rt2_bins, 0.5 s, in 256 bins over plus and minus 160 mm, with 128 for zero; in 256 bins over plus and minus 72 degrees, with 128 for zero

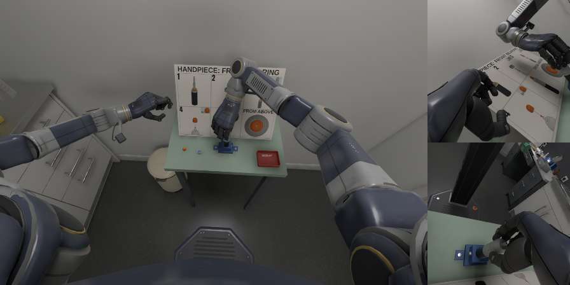R 500 -31 115, 0 0 -100, -89 45 0, 19, tips 15 30 124, 22 65 125, 4 64 125, -12 59 122, -28 61 109. L 560 201 161, 37 -60 -71, -37 60 -71, 16, tips 17 -25 106, 17 -69 108, 6 -43 75, -10 -40 66, -22 -39 59. Base. Head 3 58. Camera 103 5 692, 52 2 -85, 5 -100 0

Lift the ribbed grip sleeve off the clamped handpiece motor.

0 128 128 128 128 128 127 181 128 121 129 128 133 129 128 133 128 128 132 128 128 132 128 128 129 128 128 128 128 212 128 128 128 128 128 128 128 128 128 128 128 128 128 128 128 128 128 128 128 128
